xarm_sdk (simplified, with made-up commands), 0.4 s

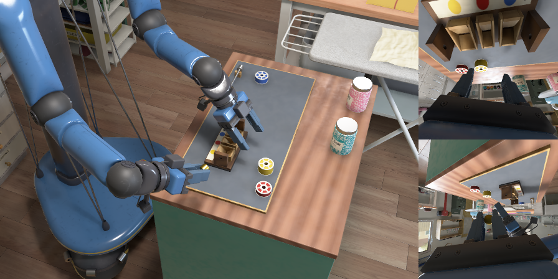R 564 -168 145, 33 79 -51, -94 28 -18, 20. L 593 44 94, 58 7 -81, 9 99 15, 62. Base. Camera 974 -796 1069, -36 58 -73, 85 52 0
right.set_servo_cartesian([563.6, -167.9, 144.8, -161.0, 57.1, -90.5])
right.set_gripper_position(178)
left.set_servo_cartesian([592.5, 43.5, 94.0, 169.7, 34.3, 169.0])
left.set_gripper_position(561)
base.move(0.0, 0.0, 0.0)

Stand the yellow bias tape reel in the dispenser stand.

right.set_servo_cartesian([576.9, -218.7, 129.9, -117.8, 33.1, -42.2])
right.set_gripper_position(4)
left.set_servo_cartesian([610.7, 26.5, 74.1, 180.0, 38.0, 181.7])
